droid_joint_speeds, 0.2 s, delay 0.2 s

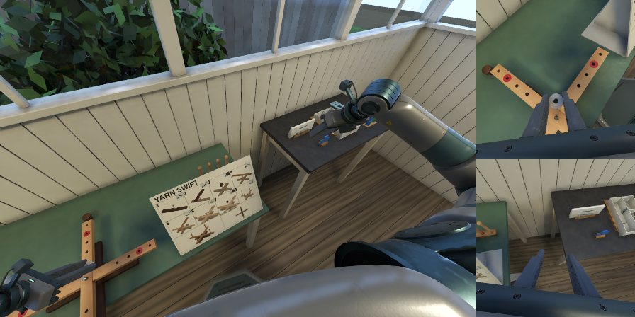R joints 15 70 -3 128 -119 90 41, 533 -477 360, 49 -5 -87, -9 -100 0, 50. L joints -49 62 19 123 -117 45 -15, 361 465 116, 42 -26 -87, -52 -85 0, 29. Torso joints 885. Base. Head -16 50. Camera 126 -21 807, 62 -18 -76, -27 -96 0

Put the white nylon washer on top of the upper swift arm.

[-0.03, 0.01, 0.02, 0.02, 0.01, -0.01, 0.01, 0.61, -0.01, -0.01, 0.01, 0.00, 0.01, 0.00, -0.01, 0.85, 0.000, 0.000, 0.000, 0.00, 0.00, 0.00]
